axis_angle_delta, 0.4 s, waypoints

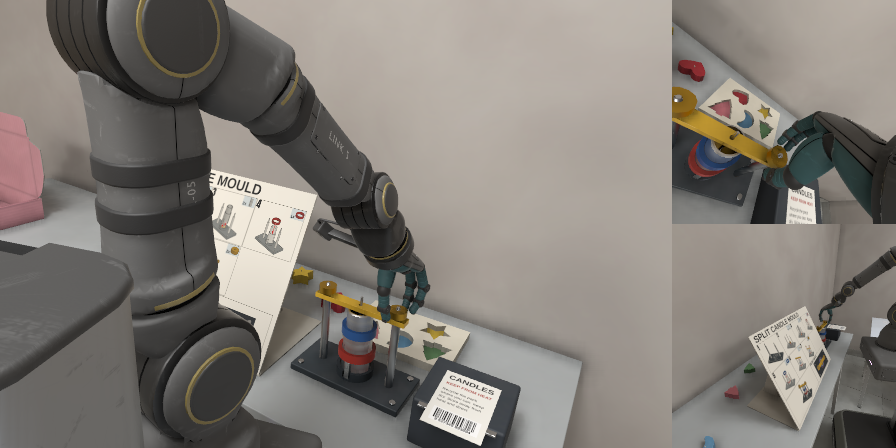R 376 -148 948, 0 0 -100, 84 -54 0, 37, tips 12 15 104, 17 64 106, 3 64 106. Base. Camera -250 -199 1313, 91 22 -36, 26 -96 7

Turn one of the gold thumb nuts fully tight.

position: 0.0 -0.1 -0.1; rotation: 0.00 0.00 1.00 30.4; thumb: 0.0 0.0 0.0; index: 0.0 0.0 0.0; middle: 0.0 0.0 0.0
base: 0.0 0.0 0.0
